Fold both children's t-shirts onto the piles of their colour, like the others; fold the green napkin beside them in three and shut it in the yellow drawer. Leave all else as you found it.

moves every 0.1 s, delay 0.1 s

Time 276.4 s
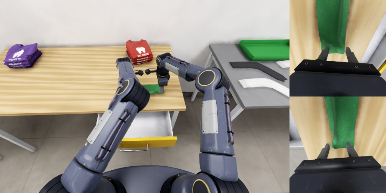C552 R526680403499600505488495599055e561594335 L475680396499600505513505401055e492594321 E498552

R500509499 L500509500
R500506499 L500506499
R500502499 L499503499
hold
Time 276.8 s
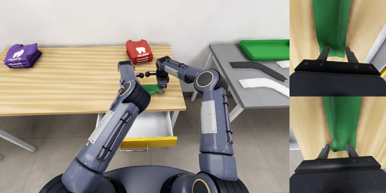C552 R527683403499600505488495599055e560596335 L476683396499600505513505401055e491596321 E498552

hold
hold
R499500499
R499502499 L500501499
R499503499 L500503499
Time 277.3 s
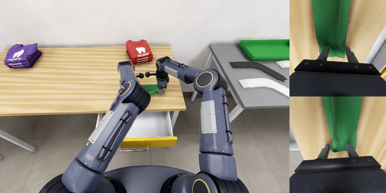C552 R526684403499600505488495599055e560596335 L476684396499600505513505401055e491596321 E498552

R500503499 L499503499
R500503499 L499503499
R500503499 L499503499
R500503499 L500503499
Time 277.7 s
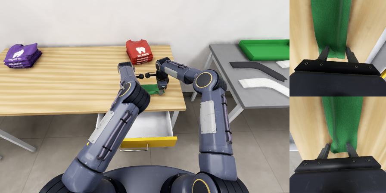C552 R527685403499600505488495599055e560597336 L475685396499600505513505401055e491597322 E498552

R500503499 L500503499
R499503499 L500503499
hold
hold
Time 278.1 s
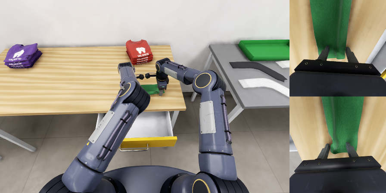C552 R527686404499600504488496599055e560598336 L475686396499600504513505401055e491598322 E498552

L500504499
L500503499
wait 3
R499503500500500500460 L500503499500500500490
R499503500500500499460 L500503500500500500490
R499502501500500500460 L499503501500500500490
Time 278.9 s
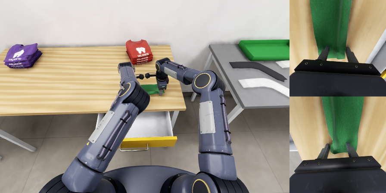C552 R527686404500600503488497599055e559598337 L475686397499600504513504401054e491598323 E498552

R499502503 L499502502501500500490
R499502503499500500490 L499502504501500500490
R499503502499500500490 L499503504501500499490
R499503502500500500490 L498503504500500499490
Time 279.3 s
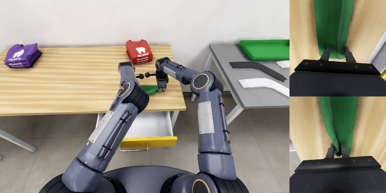C552 R526686406500600503488497599031e558600337 L475686398499600504512504401038e490599324 E498552

R500503502500500500490 L499502503500500500490
R500503501499499500490 L499502502500500500490
R500503499499499500492 L500503499500500500490
R500503499500500500492 L500503499500500500490
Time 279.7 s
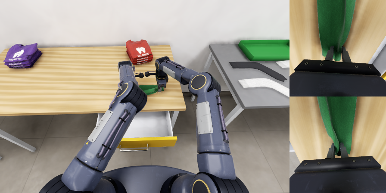C552 R526686407499600503487497599019e557601337 L475686400500600504512504401019e489600324 E498552

R500503498500500499492 L500503498499500500492
L500503498499500500492
L499504498499500500495
L499504498500500500495
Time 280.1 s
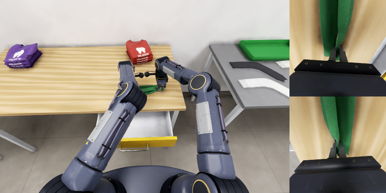C552 R526686407500600504487496599007e557601337 L475686400499600504512504401009e489600324 E498552

hold
hold
hold
R500498498 L499499497
R499492497 L499493497
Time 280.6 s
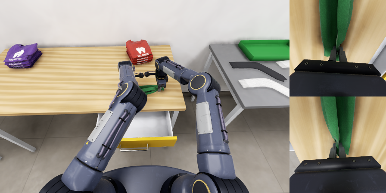C552 R526686407500600504487496599007e557601337 L475686400499600505512505401008e489600324 E498552

R498484496500500500495 L498485496
R498478494 L498478494
R497477490500501500500 L497476491
R496479487 L496479488499501500500
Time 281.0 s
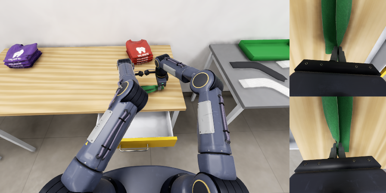C552 R526679405500600503487497599005e558594335 L474679397499600504512504401004e490594321 E498552

R495481484499501500500 L494481486
R494483483499501500500 L494483485499501500500
R494484483 L494485485500501500500
R495486485500501500500 L495487487500501500500
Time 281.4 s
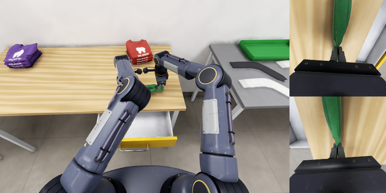C552 R523671399500600503489497599003e561586332 L472671392500600503511503401004e492586317 E498552

R496490489 L496490490
R497493492 L497492493500501500500
hold
R500498498 L499499498
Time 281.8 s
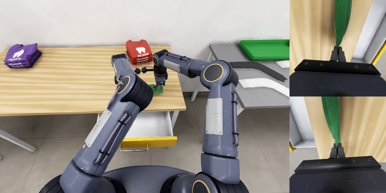C552 R522668395500600503490497599003e561582331 L471668389500600503510503401004e493583315 E498552

hold
hold
hold
hold
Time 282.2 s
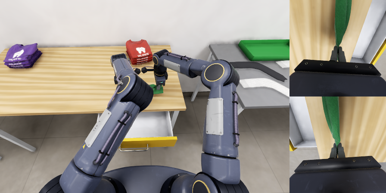C552 R522668395500600502490498599003e562582331 L471668389500600503510503401004e493583315 E498552

hold
hold
hold
hold
R497499492500501500500 L497499492
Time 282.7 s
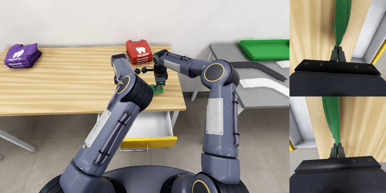C552 R522668395500600503490498599003e562582331 L471668389500600503510503401004e493583315 E498552

R494499484 L494498485500501500500
R491498474500502500500 L491497477500502500500
R489498467499502500500 L489498471499502500500
R488498464499502500500 L487498468499502500500
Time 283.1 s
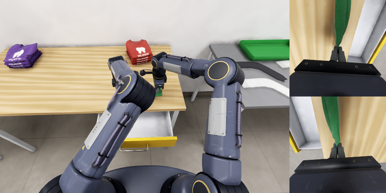C552 R519667385500600502492498600003e563576328 L468667380500600503508503400004e495578311 E498552

R488498464499502500500e503486491 L487498467499502500500
R488499464499502500500e502487492 L488499468
R489500465499502500500e500488492 L489500469499502500500
R490503464e499488493 L490503467
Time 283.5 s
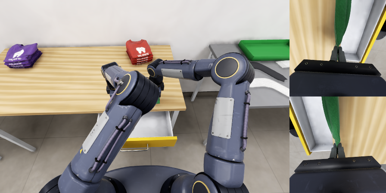C552 R514667370500600501495499600003e564569323 L462667367500600502505502400004e496571305 E498552

R492507464499502500500e499490494 L492506467500502500500
R494509465e498492495 L494509467
R495512467e497495496 L495512469499501500500
R496516471500501500500e496499499 L496516474499501501500
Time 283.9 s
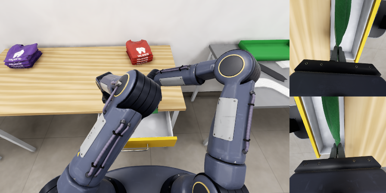C552 R511671356500600501497499600003e563566321 L460671354500600502503502400004e496566301 E498552

R497520476 L497521479
R498526484 L498526485500501500500
R499530491 L498530491
R499531495 L499530495
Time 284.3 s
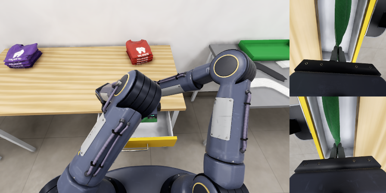C552 R510684349500600500498500600003e560568324 L459683347500600501501501400004e496569304 E498552

R500527497 L500528496
R500520497 L500521497
R500514498 L500514498
R500507498 L500507498
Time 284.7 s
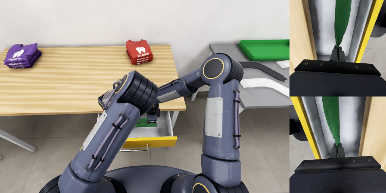C552 R510692348500600500498500600003e556573327 L459691346500600501502501400004e495574308 E498552

R500502499
hold
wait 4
R500501502501501500500 L499501502501500500500
R500503505503501500500 L499504505503500500500
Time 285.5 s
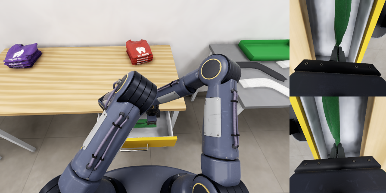C552 R510692348500600501498499600003e556574327 L459692346500600501502501400004e495574309 E498552

R499506508506500500500 L499507509506500500500
R499508510507500500500 L500508511507499500500
R499510512508500500500 L499509512508499500500
R500510513508500500500 L500510512508500500500
